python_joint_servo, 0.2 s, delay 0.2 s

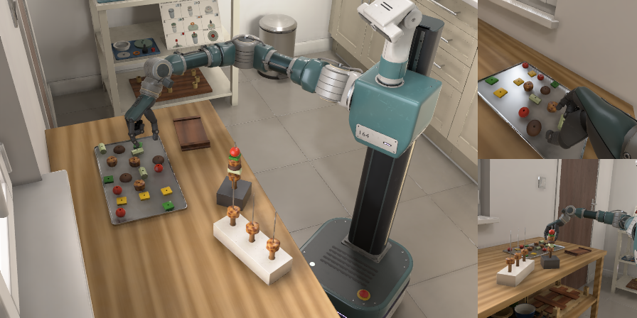R joints 113 91 -109 76 107 -57 3, 496 -565 832, 8 34 -94, 96 -28 -2, 29, tips 15 16 125, 15 77 125, 6 43 74, -10 40 66, -21 39 59. Torso joints 494. Base. Camera 1335 469 1820, -61 -48 -63, -63 78 2
arm.servo_j([1.973, 1.593, -1.899, 1.320, 1.868, -1.003, 0.051])
arm.gripper.move(0.029)
arm.move_thumb(0.015, 0.016, 0.125)
arm.move_index(0.015, 0.077, 0.125)
arm.move_middle(0.006, 0.043, 0.074)
arm.move_ring(-0.010, 0.040, 0.066)
arm.move_little(-0.021, 0.039, 0.059)
torso.move(0.494)
base.move(0.000, 0.000, 0.000)

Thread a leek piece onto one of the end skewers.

arm.servo_j([1.918, 1.571, -1.926, 1.187, 1.991, -0.975, -0.118])
arm.move_ring(-0.010, 0.040, 0.065)
